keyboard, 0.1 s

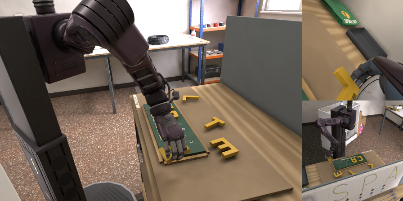R 44 397 451, 0 100 -1, 45 -1 -89, 42, tips 14 10 105, 18 65 105, 3 64 105, -10 64 103, -23 59 92. Base. Camera 1341, -3 45 89, 100 7 0

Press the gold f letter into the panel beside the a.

> d1 w9 q7 x15
